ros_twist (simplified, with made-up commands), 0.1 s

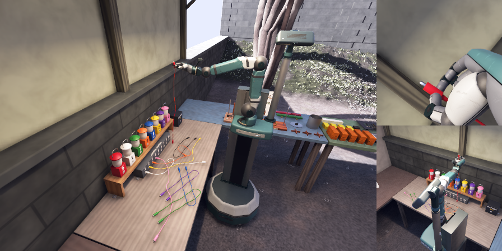R 240 -541 1478, 79 -61 10, -62 -79 4, 0, tips 20 36 106, 19 57 108, 6 46 62. Base. Camera 1379 41 1752, -80 -32 -51, -38 92 2

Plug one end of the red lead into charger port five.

twist: {linear: {x: 0.000, y: 0.000, z: 0.000}, angular: {x: 0.00, y: 0.00, z: 0.00}}
gripper: {position: 0.000}
thumb: {thumb_x: 0.000, thumb_y: 0.000, thumb_z: 0.000}
index: {index_x: 0.000, index_y: 0.000, index_z: 0.000}
middle: {middle_x: 0.000, middle_y: 0.000, middle_z: 0.000}
cmd_vel: {linear: {x: 0.000, y: 0.000}, angular: {z: 0.00}}
